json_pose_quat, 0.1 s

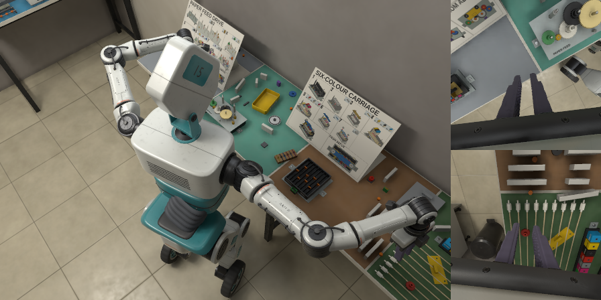R 105 -786 937, -8 -15 -99, 87 -50 0, 27. L 470 260 937, 0 0 -100, -69 -72 0, 19. Base. Camera -494 -524 2150, 47 31 -82, 48 -87 -6
{"right": {"position": [0.105, -0.786, 0.937], "rotation": [0.044, 0.862, 0.499, -0.074], "gripper": 0.027}, "left": {"position": [0.470, 0.260, 0.937], "rotation": [0.000, -0.928, 0.373, 0.000], "gripper": 0.019}, "base": [0.000, 0.000, 0.000]}

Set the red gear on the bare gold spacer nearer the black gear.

{"right": {"position": [0.087, -0.832, 0.925], "rotation": [0.050, 0.864, 0.494, -0.085]}, "left": {"rotation": [0.001, -0.928, 0.373, 0.001]}}
